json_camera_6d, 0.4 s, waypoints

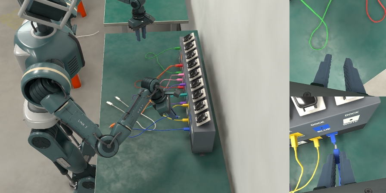R 124 82 1692, 48 62 62, -1 71 -70, 9. L -18 -308 2030, 8 74 67, -80 45 -40, 24. Base. Camera 1427, -2 -69 -72
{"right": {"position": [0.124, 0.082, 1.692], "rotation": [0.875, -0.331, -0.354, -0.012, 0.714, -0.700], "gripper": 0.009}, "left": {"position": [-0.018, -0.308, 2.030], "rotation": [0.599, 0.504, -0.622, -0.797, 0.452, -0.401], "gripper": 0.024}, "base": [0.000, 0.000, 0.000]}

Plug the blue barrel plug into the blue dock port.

{"right": {"position": [0.140, 0.085, 1.726], "rotation": [0.874, -0.351, -0.336, 0.024, 0.722, -0.692], "gripper": 0.000}, "left": {"position": [-0.018, -0.308, 2.031], "rotation": [0.599, 0.504, -0.622, -0.797, 0.452, -0.401], "gripper": 0.024}, "base": [0.000, 0.000, 0.000]}
